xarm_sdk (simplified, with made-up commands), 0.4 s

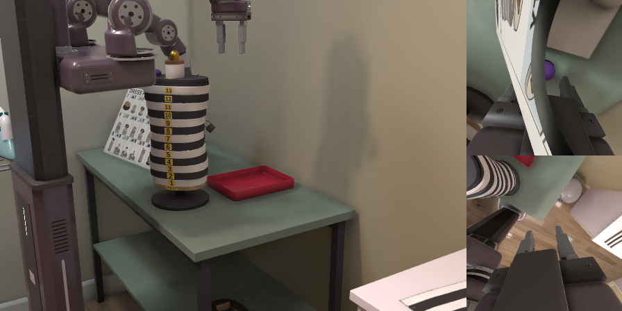R 300 -290 1226, 1 0 -100, 61 -79 0, 45. L 468 209 770, -1 0 -100, 98 20 -1, 69. Base. Camera -551 -1479 1366, 56 78 -28, 81 -59 -1
right.set_servo_cartesian([300.4, -289.9, 1226.4, 179.7, -0.2, 37.9])
right.set_gripper_position(406)
left.set_servo_cartesian([468.4, 208.8, 769.8, -179.6, 0.0, 101.8])
left.set_gripper_position(620)
base.move(0.0, 0.0, 0.0)

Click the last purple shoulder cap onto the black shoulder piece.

right.set_servo_cartesian([300.4, -289.8, 1226.3, 179.7, -0.2, 37.9])
left.set_servo_cartesian([468.9, 210.4, 737.2, -179.7, 0.0, 101.8])
base.move(-0.1, 0.0, 0.0)
